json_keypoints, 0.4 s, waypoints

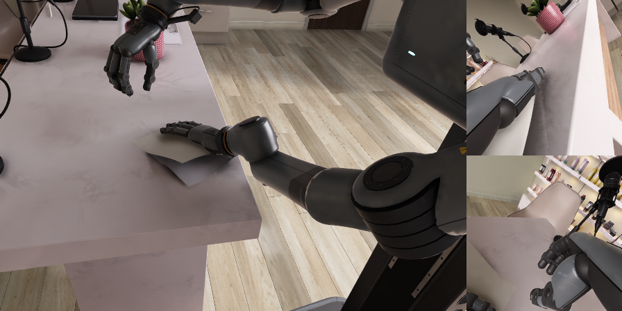R 476 -438 1046, 6 16 -99, 90 43 12, 33, tips 17 22 124, 26 71 125, 6 72 125, -15 72 121. L 358 -355 880, 24 -22 -94, -40 86 -31, 28, tips 57 -103 74, 33 -143 96, 6 -153 101, -22 -144 97. Camera 554 279 1419, -33 -72 -62, -93 35 9
{"right": {"points": [469.2, -456.8, 1164.2, 452.5, -449.1, 1042.7, 500.0, -426.4, 1049.2], "thumb": [16.9, 22.1, 123.6], "index": [25.8, 71.5, 124.5], "middle": [5.6, 71.7, 124.6], "ring": [-14.8, 71.9, 121.2]}, "left": {"points": [329.5, -328.2, 993.1, 348.7, -334.4, 872.3, 368.2, -376.0, 887.3], "thumb": [57.4, -103.2, 73.7], "index": [33.4, -143.1, 95.8], "middle": [5.6, -153.1, 101.3], "ring": [-21.9, -144.1, 96.9]}}

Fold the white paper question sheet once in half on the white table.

{"right": {"points": [469.1, -457.4, 1164.0, 452.2, -449.7, 1042.4, 500.1, -426.9, 1049.0], "thumb": [17.0, 22.3, 123.9], "index": [25.8, 71.0, 125.0], "middle": [5.6, 72.0, 125.0], "ring": [-15.2, 72.2, 121.2]}, "left": {"points": [329.5, -328.5, 989.8, 348.6, -334.7, 869.1, 368.1, -376.1, 883.9], "index": [33.5, -142.3, 97.0], "middle": [5.6, -153.0, 101.4], "ring": [-21.7, -143.8, 97.2]}}
